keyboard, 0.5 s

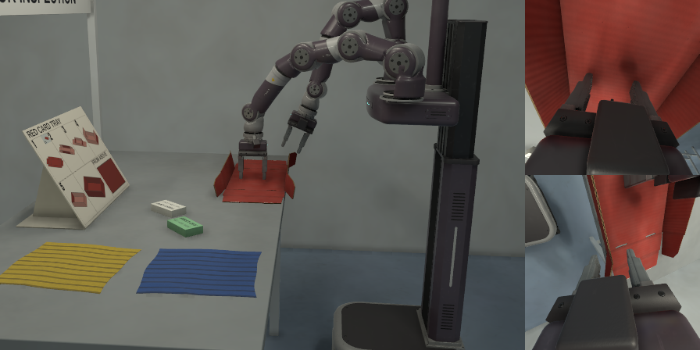R 111 484 2199, -38 93 2, -92 -38 6, 50. L -27 565 2095, 0 100 0, 100 0 -5, 70. Base. Camera 580, 0 26 97, 100 -1 0

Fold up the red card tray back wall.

R> d12 w11 i1 l6 x50 L> a1 r5
